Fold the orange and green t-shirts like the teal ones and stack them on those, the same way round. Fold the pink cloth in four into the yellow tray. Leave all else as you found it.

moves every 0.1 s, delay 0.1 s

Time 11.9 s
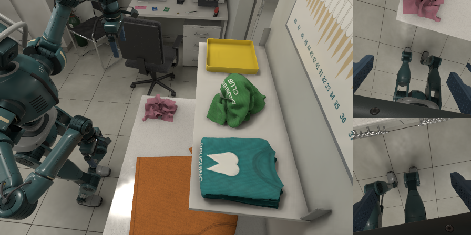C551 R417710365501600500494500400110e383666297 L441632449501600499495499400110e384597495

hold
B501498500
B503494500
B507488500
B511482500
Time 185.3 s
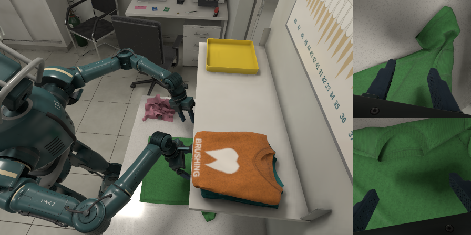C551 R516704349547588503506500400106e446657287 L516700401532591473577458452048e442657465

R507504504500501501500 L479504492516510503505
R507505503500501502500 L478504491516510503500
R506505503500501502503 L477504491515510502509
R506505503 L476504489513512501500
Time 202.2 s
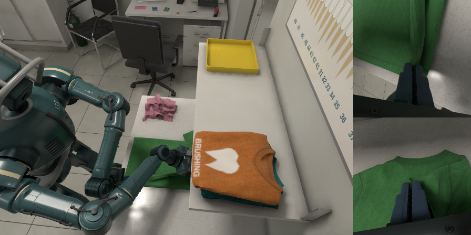C551 R531714354578562508511500401003e445665287 L451718338524584548489552415003e445652384

R500511503500500502500 L499503500504500500500e500518497
R500509502500500502500e500501503 L500503500503500500500e500521499
R500506501e500503502 Le500514500
L500501501
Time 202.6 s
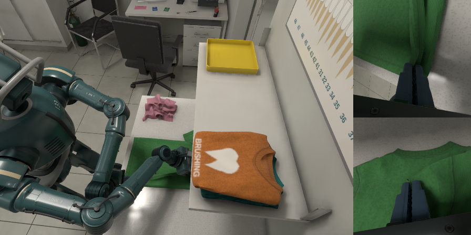C551 R531718355576564509511500401003e446667289 L450720338524582552489556418003e444659383

L500501500
hold
hold
hold
R500500500500499500510 L500499500498500500510
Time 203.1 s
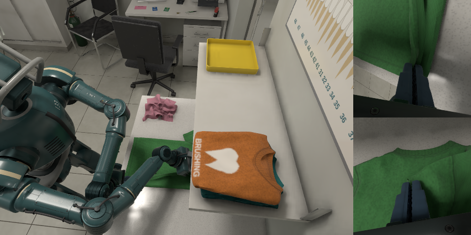C551 R531719355576564508511500401003e446668290 L451720338524582552489556418003e444660383

R500500500500499500517 L500499501495500500512e505492508
R500500501500500500500 L501499501493500500500e507489511
R500500501500500500515 L501499502492500500509
R500500501 L500499501491501500500e507491514
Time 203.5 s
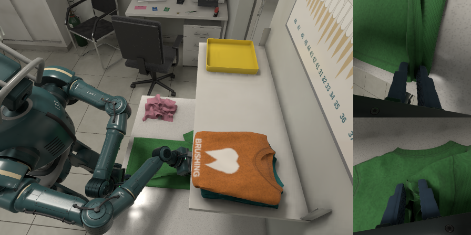C551 R531719355576564509512500401020e446668289 L451720338525585547489551415015e446658386

R500501501500500500511 L500500501491501500506
L500499501493501500500
L500498501494500500500
hold
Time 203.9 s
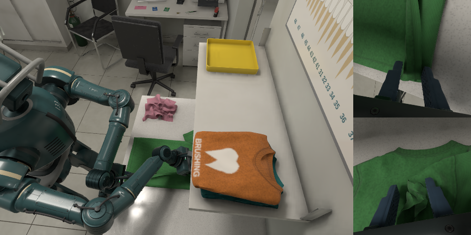C551 R531719355576564509512500401040e446668290 L451719339525590537488540409030e449655392

L500500500
hold
hold
R500500505 L500500504
R501500509500500500503 L500500508500500500503
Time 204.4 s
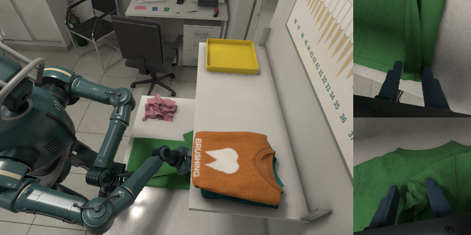C551 R531719355576564509512500401040e446668290 L451719339525591534488538408030e449655393

R501501513 L501500511
R501501515 L501500513
R500501517 L500501514e504492513
R500500518 L500501514e503486512
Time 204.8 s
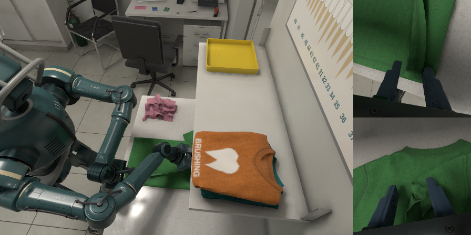C551 R531719360576564509512500401043e447668294 L451719343525591534488538408033e451654397

R501501519 L500500515
R501501518500500500503 L500500515500500500503
R501501518 L500500514
R500500516 L500500513
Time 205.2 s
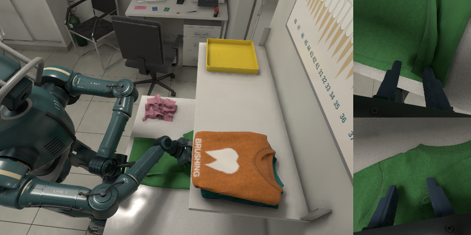C551 R531719367576564509512500401043e447669301 L451719348525591534488538408033e452651402

R500500514 L500500511
R500500511 L501500510
hold
R500500502 L500500502
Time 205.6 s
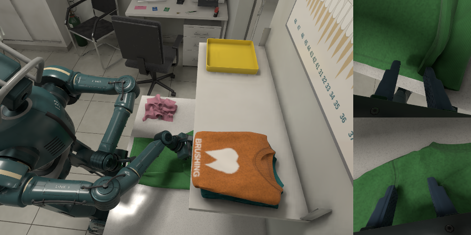C551 R531719374576564509512500401046e448669307 L451719354526591534488537408036e453650407

hold
hold
R498492498500500501500 L501494503497500500500
R496484495500500502500 L501487507495500500500
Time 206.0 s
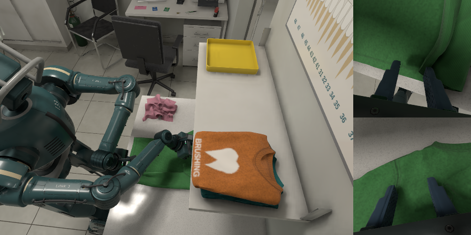C551 R531719374576564509512500401046e448669308 L451719355526591533488537408036e453650407

R494480493499500503500 L501484510493500500500
R492483492499500503497 L501485511492501500500
R490487488500500503500 L503489514492501499500
R488491483500500504500 L504493517494500498500
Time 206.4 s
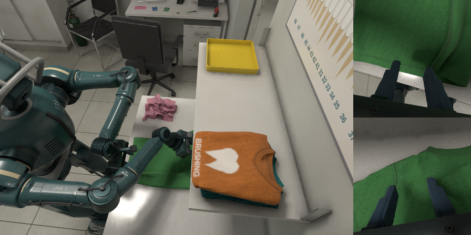C551 R528712371574567508511500401043e448665304 L451713359526594523487527405036e454647416

R485493476500501504500 L506495522495500498500
R483494471499501504500 L507495526494500497500
R480496468499500505500 L509496530494500497500
R477496465499500506500 L511496533494500496500
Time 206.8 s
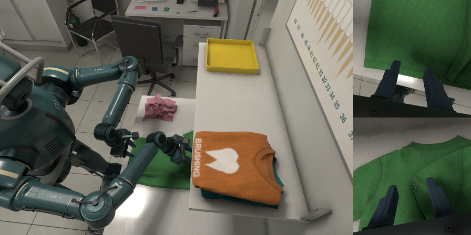C551 R522709361570571507511500401043e447661292 L454711369530594515488519403036e453645431

R475496465500501505497 L513497536494500496500
R473498468500501505500 L515497537494500496500
R472499476499501506500 L517498537494500496500
R471500484499501507500 L518498536493500496500
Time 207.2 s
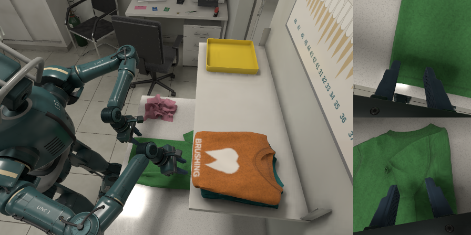C551 R511708347565576507510500401040e442659277 L460709383536593506489511401036e448645451

R467501494499501507500 L519498533493500496500
R463502501499501508500 L519499528493501496500
R459502505499501509500 L521500523495500495500
R455502507500502510497 L524500519497500494500
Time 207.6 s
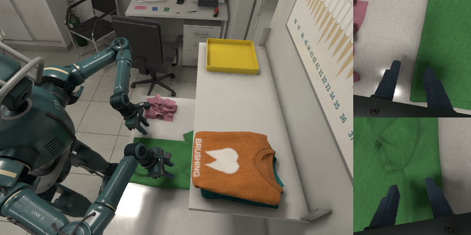C551 R497708344556582505509500400040e440657271 L468708396541591497488501401036e437648471

R453502508500502510500 L529500516498500494500
R454503509499502509500 L534500514499499493500
R457504511499502509500 L538501513499499493500
R461504512499502509500 L541501511499500493500
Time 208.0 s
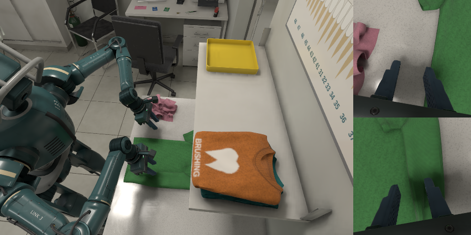C551 R480709347547588503506500400037e439656271 L478708402548587495489500401036e431650477

R468503512499501508500 L542501510499500493500e501501499
R473503514500501506500 L542501508500499493500
R478505518500502505500 L542502505500499493500
R480506522500502504500 L540502503499500493500
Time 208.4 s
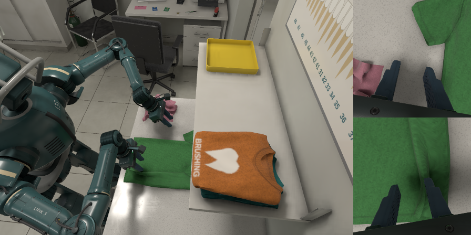C551 R465710353536593502504500400037e442656275 L498709407558582495490500400036e432651477

R483507526500501503500 L537503501499500494500
R484508529500501503500 L534503499499500494500
R486509530500501503500 L531505496499500495500
R488509532500501503497 L529506495500500496500
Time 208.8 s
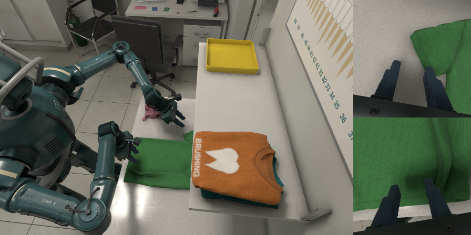C551 R458713364532595500502500400037e446658286 L513710407564576494490500400036e436654473

R490508532500501503500 L527508493500500497500
R492508532 L525509492500500497500
R494508531501501502500 L522509491499500496500
R496508530501501502500 L520509491
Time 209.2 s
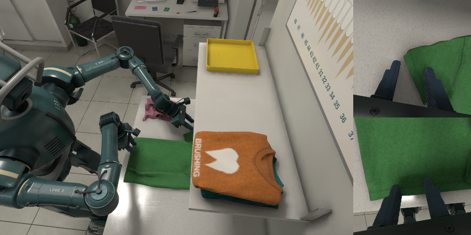C551 R453717377529596500500500400034e448660301 L524714405568573494490500400036e441656467

R498507527500501502500 L519509492500500497500
R498506523 L516508492
R499504514500500501500 L509505495
hold
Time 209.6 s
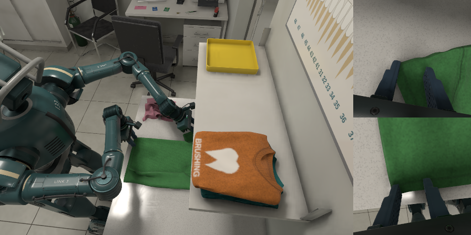C551 R452720388526596499499499400034e448662312 L532717401570571493490500400036e444660460

hold
hold
R501502501 L501503500500500499497
R502506502500500500497 L501507500
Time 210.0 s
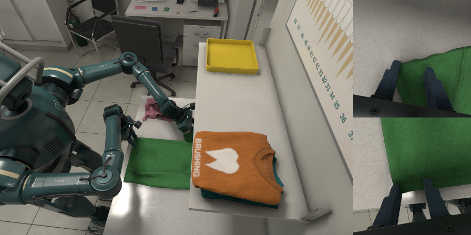C551 R452720388526597499499500400034e448663313 L532717401570571493490500400036e445660460

R503509503 L502510501500500500500
R504510503e499509502 L502511501500500500497
R504508503 L502510501
R503507502 L502508500
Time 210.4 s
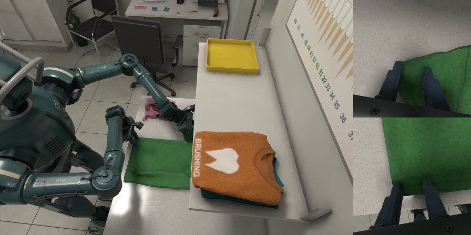C551 R453724389526597499499500400031e448665314 L533721401571571493490500400030e445662459

R502504501500500500497 L501505501
hold
R501503500500500500500
hold
R501503499500500500497 L500504500500500501495
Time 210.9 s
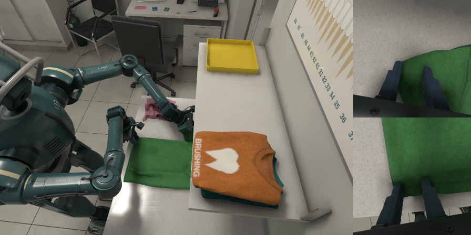C551 R454724390526597500499500400028e448666315 L533722401571570493490500400030e445663459

hold
R501503498500500500495 L500504499500500501490
R501503497 L500504498
R501503497500500500495 L500504498500499501496
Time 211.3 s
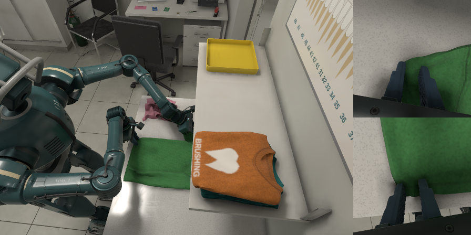C551 R454724390526597500499500400021e448666314 L533722401571570493490500401021e445663459

R500503496 L500504497
R500503496499500501495 L500504497500500501495
L500504497
R500503497500500500497 L500504498500500501497
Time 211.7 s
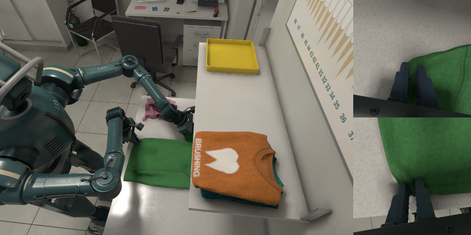C551 R454724389526597500499500400011e448666313 L533722400571570494491500400011e446663458

R500503497500500500500 L499504497
R500503496500500500495 L499504497500500501495
L499504497
R501503497 L500504498
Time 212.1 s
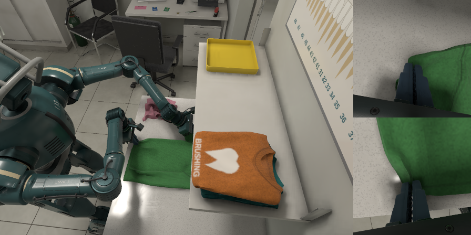C551 R454724388526596500499501400003e448666312 L533722399571570494491500400000e446663457

L500504498
hold
R500503498
hold
